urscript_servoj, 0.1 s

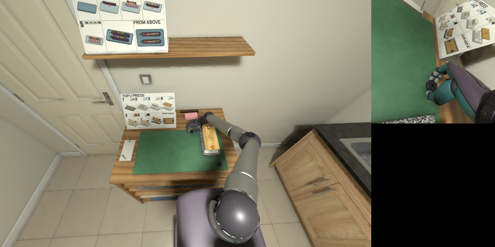R joints 32 106 74 53 -59 44 -63, 675 62 27, 0 0 -100, 40 91 0, 27, tips 15 26 124, 23 69 125, 6 68 125, -10 40 61, -21 39 55. Torso joints 913. Base. Camera 20 149 934, 63 -3 -77, -5 -100 0
servoj([0.5593, 1.8556, 1.2874, 0.9223, -1.0217, 0.7681, -1.1017])
rq_move(183)
set_thumb([0.015, 0.026, 0.124])
set_index([0.023, 0.069, 0.125])
set_middle([0.006, 0.068, 0.125])
set_ring([-0.010, 0.040, 0.061])
set_little([-0.021, 0.039, 0.055])
set_torso([0.913])
set_base([0.000, 0.000, 0.0000])

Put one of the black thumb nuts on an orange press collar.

servoj([0.5790, 1.8284, 1.3097, 0.9625, -1.0481, 0.7959, -1.0676])
rq_move(223)
set_thumb([0.016, 0.038, 0.121])
set_index([0.023, 0.062, 0.124])
set_middle([0.006, 0.062, 0.123])
set_ring([-0.010, 0.040, 0.059])
set_little([-0.021, 0.040, 0.053])
